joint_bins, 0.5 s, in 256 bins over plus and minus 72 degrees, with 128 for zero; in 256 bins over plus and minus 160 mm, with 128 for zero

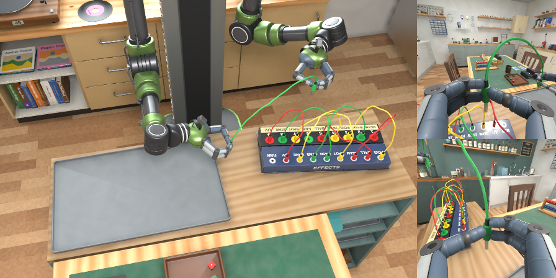R joints 0 7 93 80 -106 10, 541 8 230, 44 88 -20, 90 -42 10, 4, tips 0 -9 126, 12 12 130, -12 11 131. L joints 47 -15 132 88 -106 29, 451 282 338, 95 -28 -15, -29 -95 -5, 4, tips 0 10 125, 12 -11 130, -12 -11 130. Torso joints 636. Base. Camera 1243 -205 1269, -58 11 -81, 20 98 0

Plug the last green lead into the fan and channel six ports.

127 127 129 131 129 129 0 128 124 132 128 132 131 128 132 131 131 127 127 130 127 125 0 128 128 128 128 128 128 128 128 128 128 128 128 128
